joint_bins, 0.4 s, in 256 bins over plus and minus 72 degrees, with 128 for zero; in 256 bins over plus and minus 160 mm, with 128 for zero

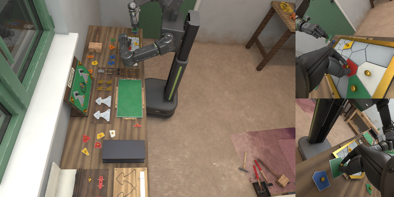R joints 90 76 -103 114 122 -72 -87, 362 -265 77, 0 0 -100, -43 90 0, 1, tips 13 29 105, 14 48 106, 6 37 54, -8 36 48, -18 35 44. L joints 73 30 -93 107 95 -49 -35, 386 -38 31, -2 -5 -100, 25 97 -5, 5, tips 13 -27 105, 13 -52 106, 6 -37 55, -9 -36 48, -18 -34 44. Torso joints 664. Base. Camera 205 1384 1251, -4 -58 -81, -99 -10 11

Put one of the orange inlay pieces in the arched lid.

128 128 128 128 128 128 128 0 129 128 128 128 128 128 128 128 128 128 128 128 128 128 128 140 134 129 132 125 127 151 31 128 129 128 128 126 127 128 128 131 129 131 132 128 129 130 128 128 128 128
